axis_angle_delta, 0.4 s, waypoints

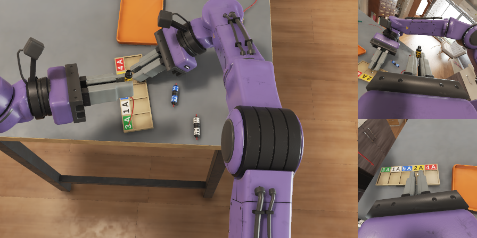R 605 -128 22, -17 84 -52, 98 20 0, 9. L 502 -111 169, 12 -98 -15, -92 -17 36, 11. Camera 200 -170 769, 36 -4 -93, -11 -99 0

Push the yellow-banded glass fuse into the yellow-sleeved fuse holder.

right position: 0.0 0.0 -0.1; gripper: 0.1
left position: 0.0 0.0 0.0; gripper: 0.0
